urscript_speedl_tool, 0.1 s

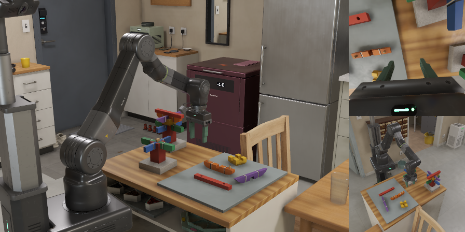R 99 647 1801, 0 100 0, -68 0 74, 66. Base. Camera 770, 0 29 96, 100 1 0

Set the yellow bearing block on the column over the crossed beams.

speedl(in_tool([-0.139, -0.165, 0.050, 0.01, -0.04, 0.22]), a=5)
rq_move(87)
set_base([0.000, 0.000, 0.00])
